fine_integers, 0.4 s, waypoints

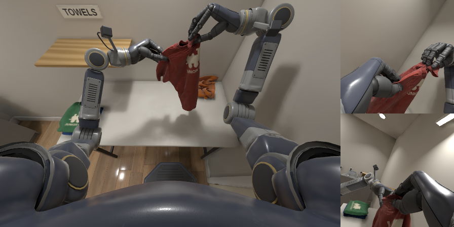R 503 -74 496, -9 78 -62, 26 62 74, 0, tips 14 37 125, 21 50 125, 4 50 126, -13 47 122, -27 49 109. L 516 19 419, -17 -93 -32, -96 23 -16, 0, tips 15 -41 125, 23 -51 126, 5 -51 126, -13 -47 121, -28 -49 109. Base. Head 0 60. Camera 101 0 694, 50 0 -87, 0 -100 0
50283,-7391,49559,-3003,-26478,-12548,0,1409,3712,12461,2069,4987,12549,356,4955,12581,-1267,4723,12186,-2724,4925,10932,51576,1889,41897,11663,-16806,10300,0,1452,-4066,12509,2255,-5092,12586,471,-5082,12566,-1263,-4678,12118,-2769,-4880,10917,0,0,0,-15,10456

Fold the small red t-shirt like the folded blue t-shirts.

50283,-7591,48159,-3739,-26465,-12236,0,1816,6674,11127,1922,3258,11770,477,4025,12068,-1262,4754,12174,-2713,4919,10931,51079,4389,44397,12347,-19137,10665,0,1902,-7174,10984,1896,-3280,11713,506,-4248,12149,-1261,-4709,12115,-2755,-4958,10908,-3,-15,0,-28,10436
